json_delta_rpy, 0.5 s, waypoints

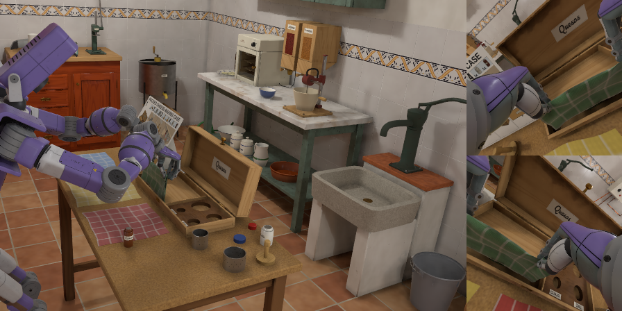R 616 -83 122, 0 0 -100, 100 2 0, 0, tips 15 31 123, 21 44 124, 7 45 124, -13 47 122. L 613 93 123, 0 0 -100, -100 -2 0, 0, tips 14 -32 124, 21 -46 124, 4 -47 125, -12 -47 121. Base. Camera -63 -1680 877, 48 80 -35, 87 -49 8

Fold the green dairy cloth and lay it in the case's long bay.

{"right": {"thumb": {"thumb_x": 3.8, "thumb_y": 28.8, "thumb_z": -11.4}, "index": {"index_x": -2.8, "index_y": -15.9, "index_z": -8.7}, "middle": {"middle_x": -1.6, "middle_y": -6.7, "middle_z": -3.9}, "ring": {"ring_x": 0.0, "ring_y": 0.6, "ring_z": -0.3}}, "left": {"position": {"x": 0.1, "y": -0.1, "z": 0.1}, "thumb": {"thumb_x": 4.2, "thumb_y": -31.4, "thumb_z": -13.1}, "index": {"index_x": -1.8, "index_y": 17.2, "index_z": -8.8}, "middle": {"middle_x": 1.0, "middle_y": 10.5, "middle_z": -5.8}, "ring": {"ring_x": 0.0, "ring_y": -0.7, "ring_z": -0.1}}, "base": {"forward": 0.0, "left": -0.2, "turn_left": 0.0}}
